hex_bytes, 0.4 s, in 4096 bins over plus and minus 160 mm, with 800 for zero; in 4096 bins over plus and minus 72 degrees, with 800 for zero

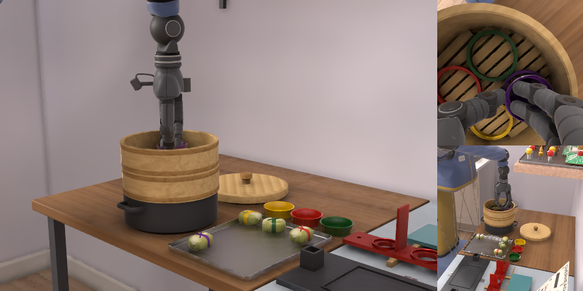R -113 298 1342, 0 100 0, 1 0 100, 6, tips 0 -16 177, 15 13 177, -15 11 177. Base. Camera 471, 0 22 98, 100 1 0

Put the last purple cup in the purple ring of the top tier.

7FE7D483F800800800F3080079282280085F81B800862820800800800
